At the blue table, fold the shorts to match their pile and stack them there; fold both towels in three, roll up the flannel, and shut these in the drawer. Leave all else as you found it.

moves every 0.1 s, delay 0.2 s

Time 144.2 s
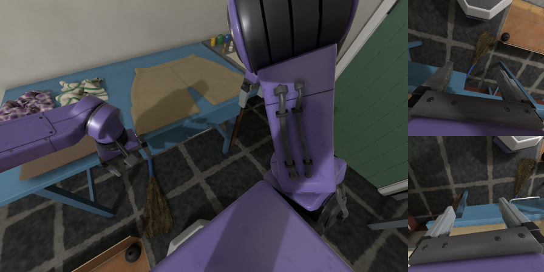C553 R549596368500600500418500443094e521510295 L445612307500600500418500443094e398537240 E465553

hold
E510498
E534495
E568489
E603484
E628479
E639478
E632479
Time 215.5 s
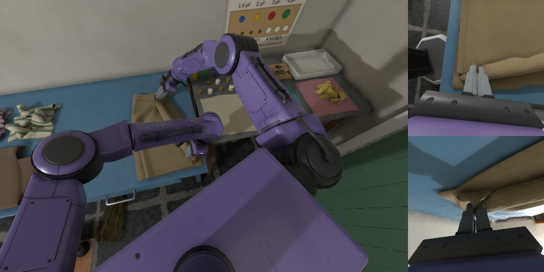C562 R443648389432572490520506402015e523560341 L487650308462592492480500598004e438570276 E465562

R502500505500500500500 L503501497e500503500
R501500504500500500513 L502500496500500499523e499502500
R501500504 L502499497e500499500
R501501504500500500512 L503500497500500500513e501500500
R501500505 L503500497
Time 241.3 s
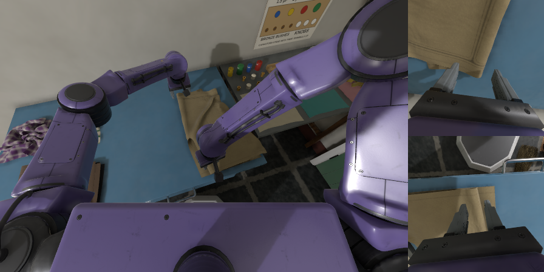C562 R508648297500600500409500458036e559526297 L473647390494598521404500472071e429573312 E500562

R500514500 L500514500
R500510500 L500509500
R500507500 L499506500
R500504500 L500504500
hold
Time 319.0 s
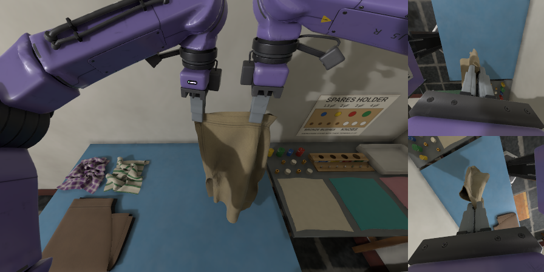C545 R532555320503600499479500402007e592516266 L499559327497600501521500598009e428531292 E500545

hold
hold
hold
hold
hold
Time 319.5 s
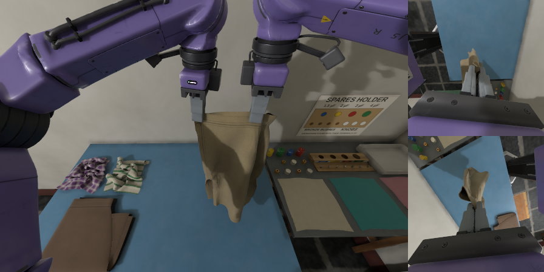C545 R532555320503600499479500402007e592516266 L499559327497600501521500598009e428531292 E500545

hold
hold
hold
hold
hold
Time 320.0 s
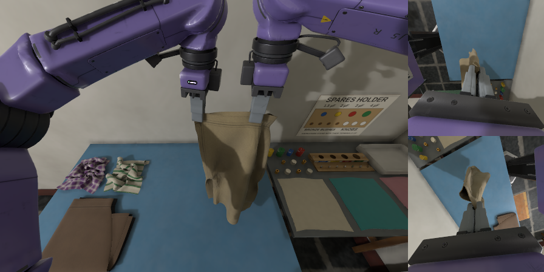C545 R532555320503600499479500402007e592516266 L499559327497600501521500598009e428531292 E500545

hold
hold
hold
hold
hold
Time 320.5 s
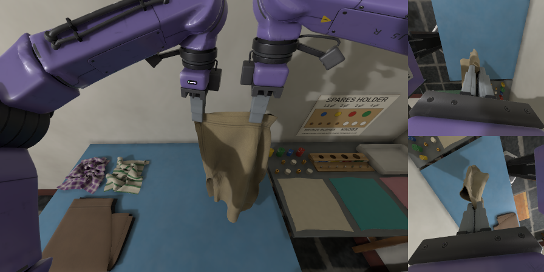C545 R532555320503600499479500402007e592516266 L499559327497600501521500598009e428531292 E500545

hold
hold
R497502516503498500500 L496502514503499499500
R493504533506497500500 L493504529506497499500
R490506547508496500500 L489506542508496498500
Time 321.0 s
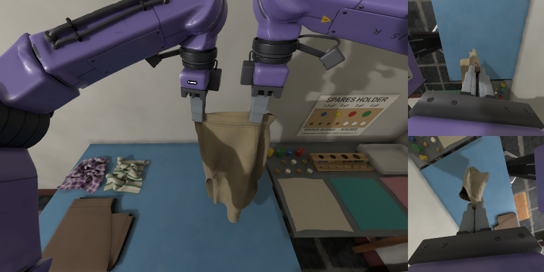C545 R532555320503600499479500402007e592516266 L499559327497600501521500598009e428531292 E500545

R488507551509496501500 L488507546509496498500e499516511
R489507551510495501500 L488507546509496498500e499517512
R489507549510495501500 L489506544510495499500e500517511
R490506549511495500500 L490505543510495499500e502515510
R489506549511495500500 L490505543510495499500e502515508
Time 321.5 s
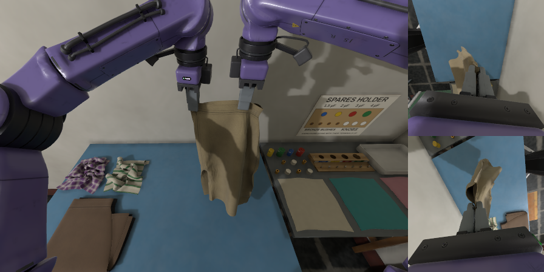C545 R528557339502599511485511402007e587519274 L495562344499599511516489598009e428536295 E500545

R489506550511495501500 L489505544510496498500e503515509
R488506550510495501500 L489505545510496498500e504515508
R488506550510495501500 L489506545510496498500e505514508
R488506550510495500500 L489505544510496499500e506513507
R489506549511495500500 L489505543510496499500e508512507
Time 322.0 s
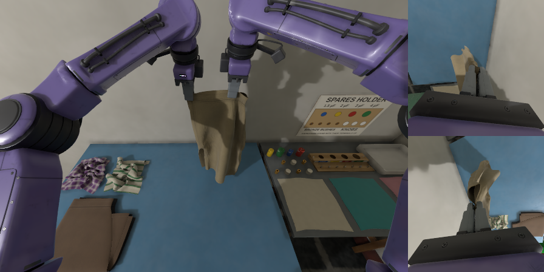C545 R524560360500597524491524403007e579524284 L490564363500597525509475597009e430542299 E500545

R489506549511495501500 L489504543510496499500e509512506
R489505549511495501500 L489505544510496498500
R489506546510496501500 L490505541510496498500
R492508527508497500500 L493508524508497499500
R495510506 L497509503
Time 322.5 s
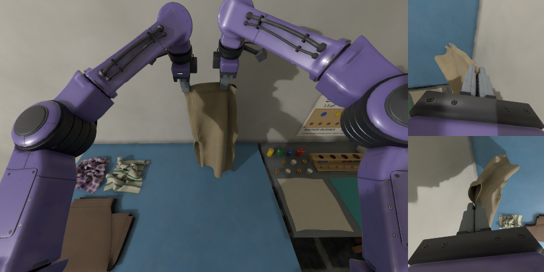C545 R519563381497593537498537407007e569532293 L485567382500593537502463593009e433547302 E500545

R499510488e521496496 L499510486
R500509480 L501510479
R501510479 L501511478
R500512481 L501513481e482506498
R500513482 L500513482e483506498
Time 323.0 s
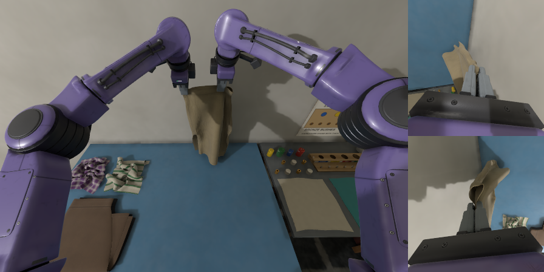C545 R518568382497590542500542409007e570534295 L484571382500590543500457590009e429549303 E500545

R499512481 L499513482e484506498
R500512478498500500500 L500513478498500500500e484503497
R500513475497500500500 L500513475497500500500e485502496
R500513473496500500500 L500514473496500500500e485502496
R500514473496500500500 L500515473496500500500e486502496
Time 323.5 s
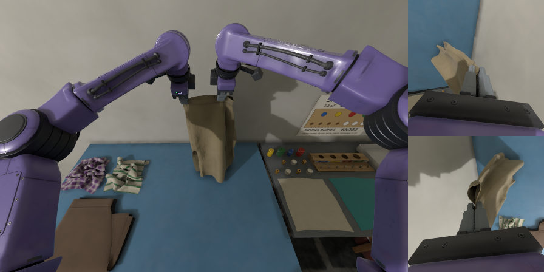C545 R518574374497591542500542409007e577531291 L484577374500591542500458591009e421551301 E500545

R500515473496500500500 L500515473496500500500e486502496
R500515474496500500500 L500515473496500500500
R500514473496500500500 L500514473496500500500
R500514473496500500500 L500514473496500500500
R500516473497500500500 L501517473496500500500
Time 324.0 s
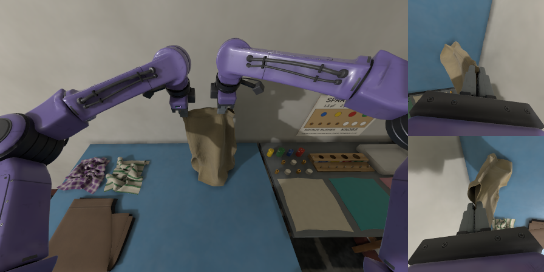C545 R518580363497593537499537407007e583530288 L484584363500593537500463593009e415553300 E500545

R500519474497499500500 L500519475496500500500
R500521475497500500500e511503497 L500522475496500500500e490507497
R500522476496500500500 L500522476496500500500e490509498
R500522476 L500522476497500500500
R500522476497500500500 L500521476497500500500
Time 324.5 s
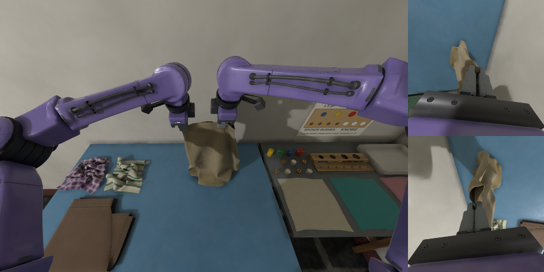C545 R518588352497594533500533405007e587528286 L484591352500595532500468595009e410553298 E500545

R500521475497499500500 L500522475497500500500
R500521475496500500500 L500522475497500500500
R500521475496500500500 L500522475497500500500
R500522476497500500500 L500522476497500500500e493508498
R500521476 L500521476e494510499
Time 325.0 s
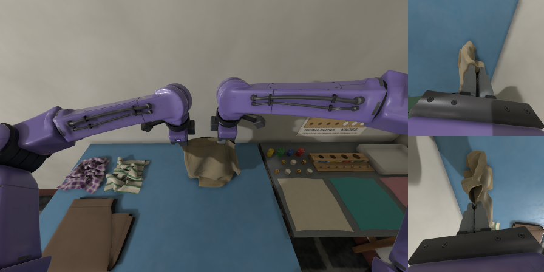C545 R518597342497596528500528404007e591529285 L484601342500596529500471596009e406556297 E500545

R500520476 L500521476498500500500
R500519476 L500520476
R500520476 L500520476
R500520476e504502500 L500520476
R500520476 L500520476
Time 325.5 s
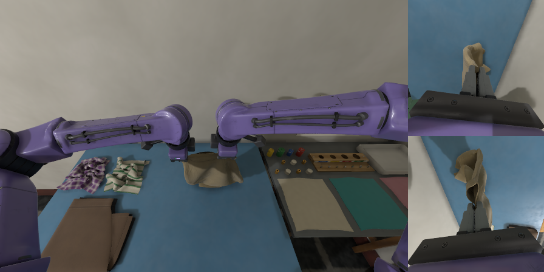C545 R518606331497596527500527404007e592529283 L484610331500597526500474597009e403559296 E500545

R500520476 L500520476
R500520476499500500500 L500520476
R500520476 L500520476e497509500
R500520475 L500520476
R500519474 L500520474
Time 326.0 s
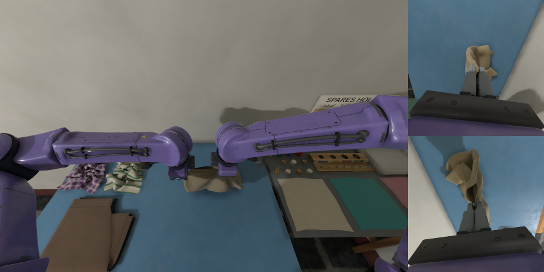C545 R517614322497596526500526404007e593529283 L484618322500597526500474597009e401561295 E500545

R500519472e497499501 L500519473
R500519471e496499502 L500519471
R500519470e494499503 L500519470
R500519470e491498503 L501519470
R500518472 L500518472
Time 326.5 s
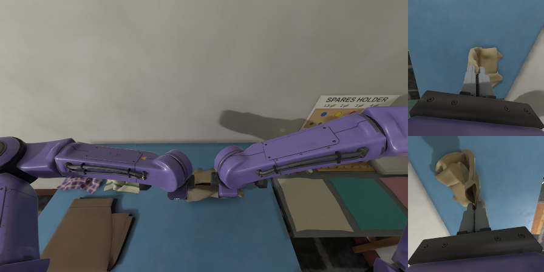C545 R517624310497596526500526403007e592529284 L484627310500597526500474597009e400564295 E500545

R500513480 L500513480
hold
R500501497
hold
hold
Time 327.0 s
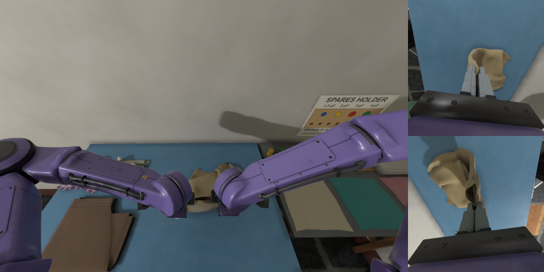C545 R517629301497597526500526403007e588528285 L484633301500597526500474597009e401566296 E500545

hold
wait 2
E500507
E500527
E500551
E500564
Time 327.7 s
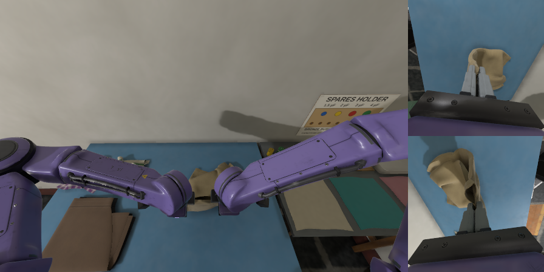C546 R517629301497597526500526403007e588528285 L484633302500597526500474597009e401566296 E500545

E500554
hold
hold
hold
hold
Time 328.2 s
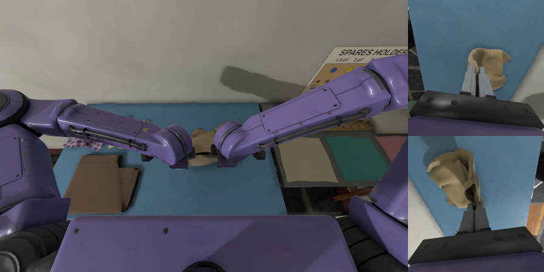C559 R518625305497597526499526403007e588523288 L484628305500597526500474597009e402561300 E500559

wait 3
B496500500
B487500500
B474500500
B461500500
B450500500
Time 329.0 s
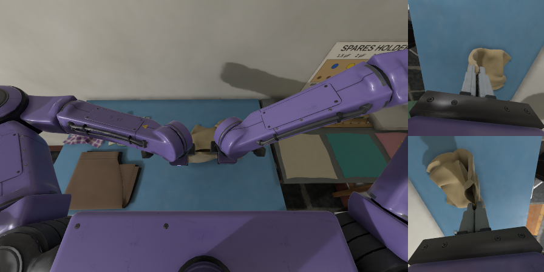C560 R518625305497597525499525403007e588523287 L484628305500597525501475597009e402561299 E500560

B440500500
B434500500
B430500500
B428500500
B429500500
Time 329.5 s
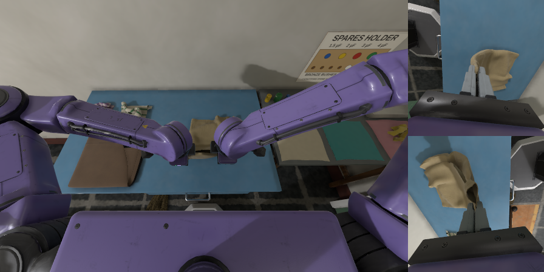C560 R518625305497597526499526403007e588523288 L484628305500597526500474597009e402561300 E500560

B432500500
B439500500
B447500500
B457500500
B469500500
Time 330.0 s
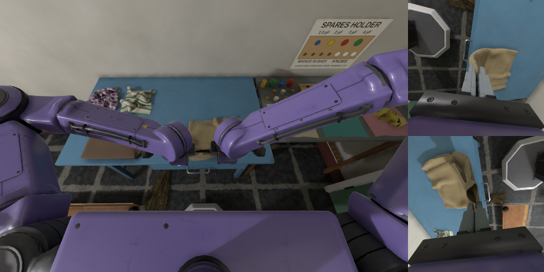C560 R518624305497596526499526403007e588523289 L484628306500597526500474597009e402561301 E500560

B482500500
hold
hold
hold
hold
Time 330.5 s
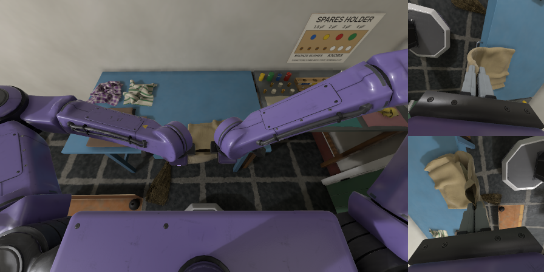C560 R518624306497596526499526404007e588523289 L484628306500597526501474597009e402561302 E500560

hold
hold
hold
hold
hold
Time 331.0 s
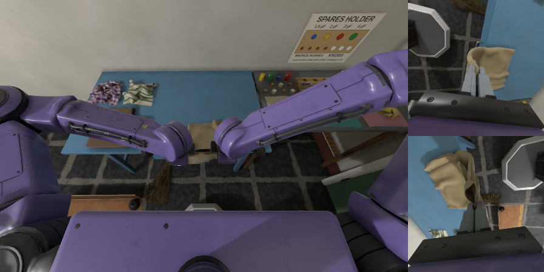C560 R518625305497597526499526403007e588523289 L484628305500597526500474597009e402561301 E500560

hold
hold
R500500499 L500500499
R500503500e500504500 L500504500e500504500
R500511500e500511500 L500511500e500511500
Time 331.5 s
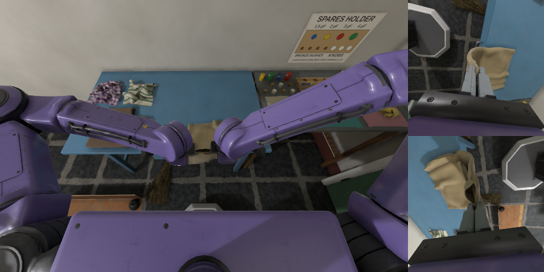C560 R518625305497597526499526403007e588523288 L484628305500597526500474597009e402561300 E500560

R500520500e500519500 L500520500e500520500
R500528500e498526501 L500528500e500526500
R500532500e498529502 L500532500e501530501
R500532500e498529502 L500532500e500530501
R500528500e500528501 L500528500e500528500
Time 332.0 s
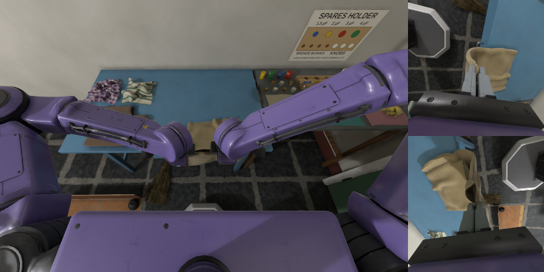C560 R518625305497597526499526403007e588523288 L484629305500597526500474597009e402561301 E500560

R500526499e500526500 L500526500e500526500
R500525499e501526500 L500525499e500526500
R500525499e500526500 L500526499e500526500
R500523500e502525499 L500524499e500525500
R500517500e504523496 L500518500e499521499
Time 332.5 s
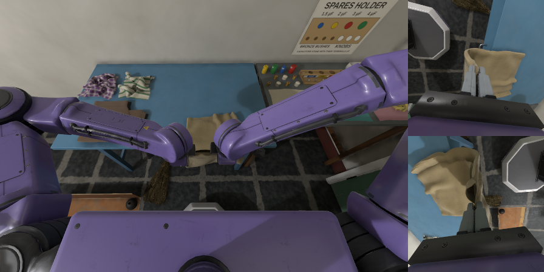C560 R518626305497597526499526403007e587524289 L484630305500597526500474597009e402562301 E500560

R500509500
hold
L500499500
hold
hold
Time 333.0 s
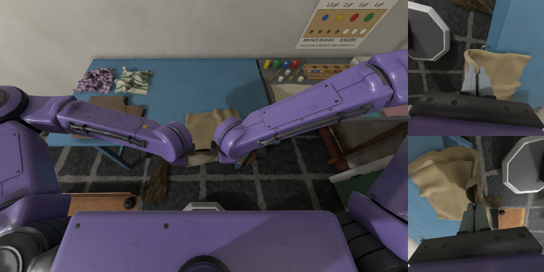C560 R518624305497597526499526403007e588523288 L484628305500597526501474597009e402561300 E500560

hold
hold
R500497500 L500497499
R501482499498500500500 L501481499498500500500
R502464500497500501500 L502463499497500500500
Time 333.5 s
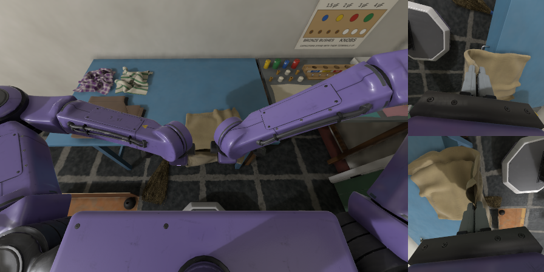C560 R518625305497597526499526403007e588523288 L484628305500597526501474597009e402561300 E500560

R503449499496500501500e528493475 L503448499496500499500e498471492
R504445498495500501500e528495475 L504444499495500499500e498471490
R504444498495499501500e524497477 L504443499495500499500e499473490
R503445499494499501500e519496478 L503444500495500500500e501471490
R502444500494500501500e514495480 L503444499495500500500e503472490
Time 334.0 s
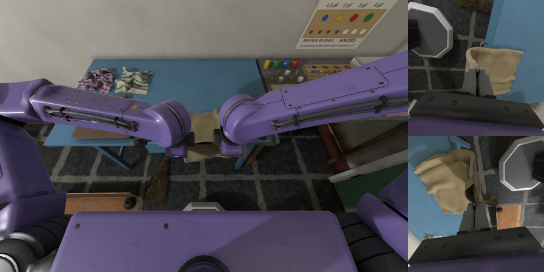C560 R519610305496597522499522402007e596521281 L485613305501598522500478598009e401553298 E500560

R503444500494500500500e510494482 L503444499495500500500e504472489
R503444499495500501500e507494483 L504444499495500499500e505473489
R503444499495500501500e504493485 L504444499495501499500e506473488
R503445499495500501500e501492486 L504444499495500499500e507474489
R503445499495500500500e498491487 L503443499495500500500e509474488
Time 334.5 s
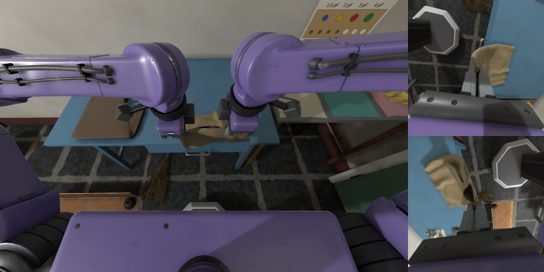C560 R520586305494599514499514401007e602519272 L486589305502599515500485599009e401540293 E500560

R503445499495500501500e496492490 L503443499495500500500e510474488
R502444499495500501500e495495497 L503443499495500499500e512474487
R503444499495500501500e494495499 L504444499495500499500e513474487
R503445499495500501500e490493499 L504444499495500499500e515474486
R503445499495500501500e488493500 L503444499495500500500e518474485
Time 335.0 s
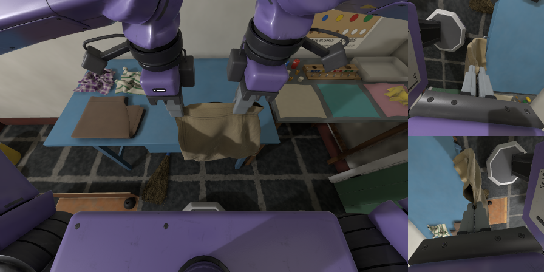C560 R521560304492599507499507400007e602516267 L488563304503600506500494600009e405529288 E500560

R504449499495499501500e488493500 L504449499496500500500
R509477499e499501502 L508477499497500500500
R514509501498500500500e513509502 L514509500
R519535502e524518504 L519536502
R521543503 L521544503
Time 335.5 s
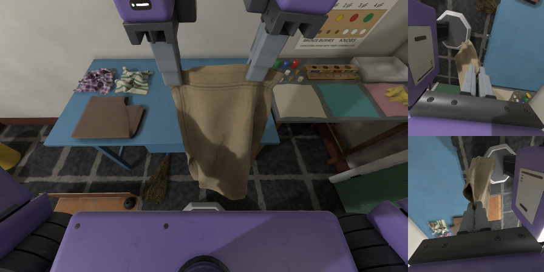C560 R524542304491600501500501400006e599513267 L490544304503600500500500600009e413519283 E500560

R521544502 L521545503
R520544501 L521544501
R520543500 L520543500e510518520
R520543500 L520543500e511520521
R520543501 L520543501
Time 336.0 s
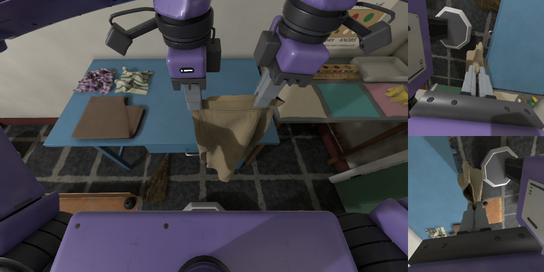C560 R532560305491600500499500400006e609522268 L499562305503600500500500600009e416525290 E500560

R519544502 L519544502
R514547502 L513547502
R507550502 L507550503e502526517
R501553503 L501553503e498529516
R499554504 L499554504e497532516
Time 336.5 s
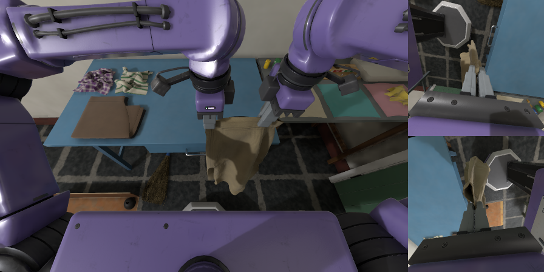C560 R539579305491600500499500400006e618533267 L506581305503600500500500600009e421532298 E500560

R499554504 L499554504e498529513
R500554504 L500553504e499529512
R500554503 L501553503e499530511
R500554503 L500553503e501533511
R500554503 L499554504
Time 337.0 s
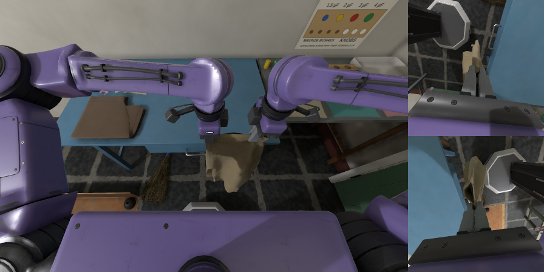C560 R540603307491600500499500400006e621541272 L506604307503600500500500600009e421545305 E500560

R500553504 L499554504
R500554504 L500554504e501532507
R500554504 L500553504e503534506
R500554504 L500553504e503533505
R500551505e494522516 L499551505e502532503
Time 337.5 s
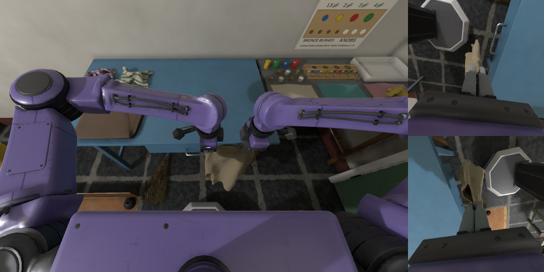C560 R540624309491600500499500400006e620549279 L506625309503600500500500600009e422558309 E500560

R500538511 L499539511
R500524518 L500525518
R500512524 L500512524
R500508525 L500509525
R500508525 L500508526
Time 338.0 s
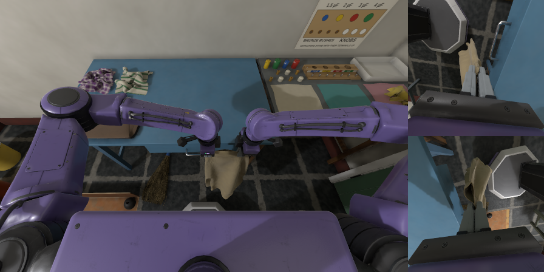C560 R540644313491600500499500400006e617557285 L506645313503600500500500600009e423570310 E500560

R500508526 L500508525e501510500
R500508526 L500508525
R500508526 L500508525
R500506524e493507508 L500506525
R500503523 L500504524
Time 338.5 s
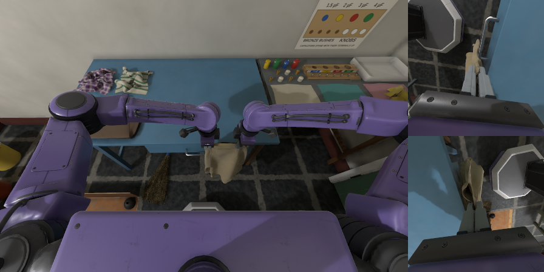C560 R540648323491600500499500400006e614558290 L506648323503600500500500600009e424574310 E500560

R500501523 L500502524
R500500523 L500501523
R500501523 L499501523e506505501
R500501523 L499501523e504507500
R500500524 L500501523
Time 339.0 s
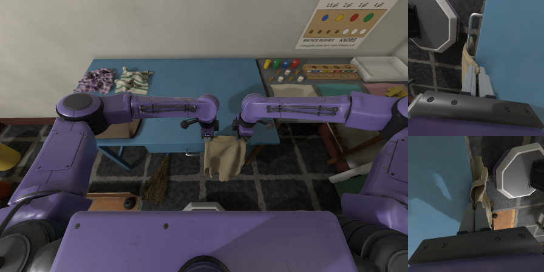C560 R540649334491600500499500400007e610560294 L507650335503600500500500600009e426575311 E500560

R500500524 L500501524
R500501524 L500501524
R500501524 L499501524
R500501525e490507508 L500501525
R500500526 L500500526
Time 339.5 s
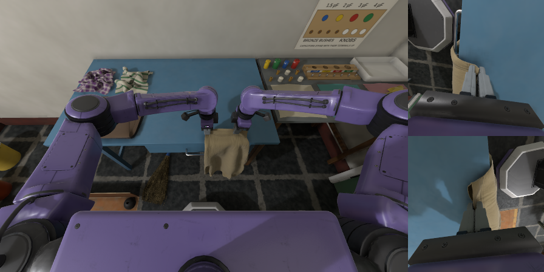C560 R540650344491600500499500400007e606561297 L507651345503600499500501600009e430578311 E500560

R500500527 L500500526
R500500527 L500500526e512507500
R500499528 L500500527
R500500527 L500500527501500499500
R500499527 L500500527
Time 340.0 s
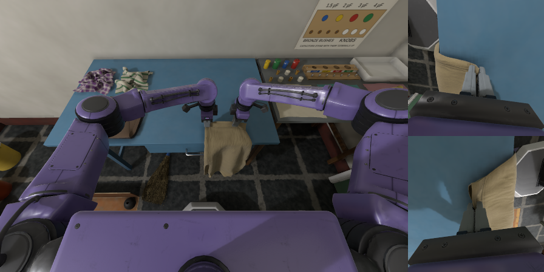C560 R540650355491600499499499400007e601564301 L507651355503600499501501600009e435579312 E500560

R500499527 L500500526
R500500527501500500500 L500500526
R500500525e485510508 L499500525
R500500518 L500500518
L500500510
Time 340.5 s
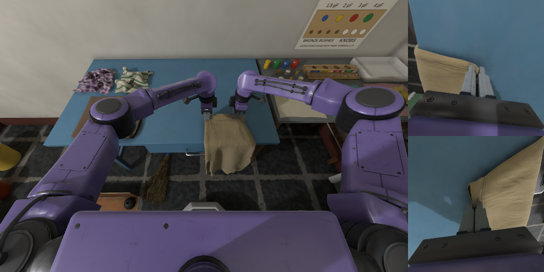C560 R540650366491600499499499400007e594566305 L507651367504600500501500600009e442581312 E500560

R500500503
hold
hold
hold
hold
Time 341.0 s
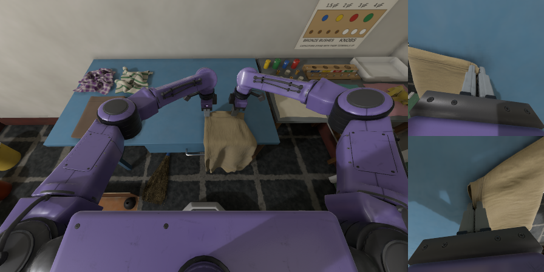C560 R540650370491600500499500400007e592568306 L507651370504600500501500600009e446581312 E500560

hold
hold
hold
hold
hold
hold
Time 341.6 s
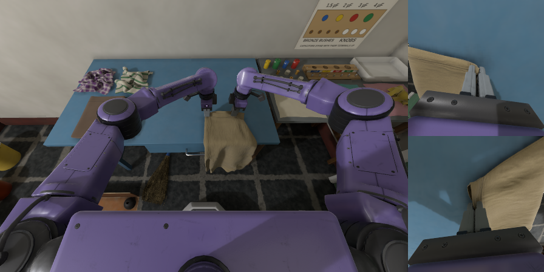C560 R540650370491600500499500400007e592568306 L507651370504600500500500600009e446581311 E500560

hold
hold
hold
hold
hold
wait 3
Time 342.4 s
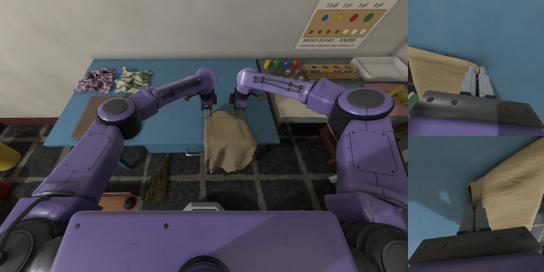C560 R540650370491600500499500400007e592568306 L507651370504600500500500600009e446581311 E500560

B503500500
B511500500
B523500500
B536500500
B547500500
B557500500
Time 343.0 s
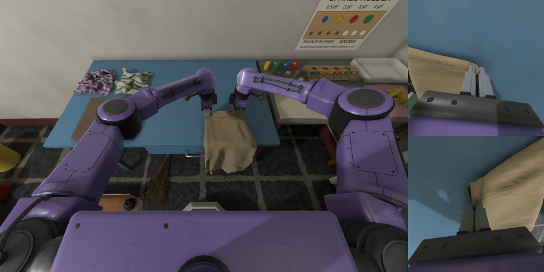C560 R540650370491600501499501400007e592568307 L507650371504600501500499600009e446581313 E500560

B564500501
B569500501
B570500501
B570500500
B567500500
